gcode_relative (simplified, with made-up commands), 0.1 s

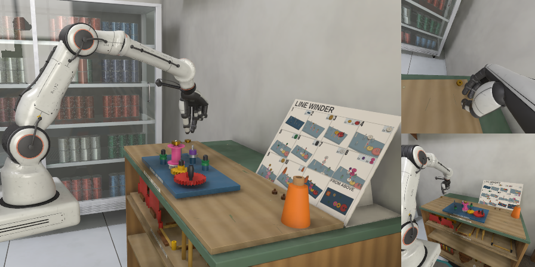R 724 132 96, 0 0 -100, 76 64 0, 10, tips 22 53 175, 33 83 177, 9 84 176, -14 58 90, -30 57 81. Base. Camera -91 -1173 389, 55 81 -20, 83 -56 2

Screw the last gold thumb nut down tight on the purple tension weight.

G91 G1 X2.9 Y4.5 Z4.2 A0.0 B0.0 C-3.0 S13.7
M100 (thumb) -0.5 -6.6 1.9
M100 (index) -0.2 4.6 1.4
M100 (middle) 0.0 4.5 1.6
M100 (ring) 0.1 0.4 2.0
M100 (little) 0.7 -1.1 1.3
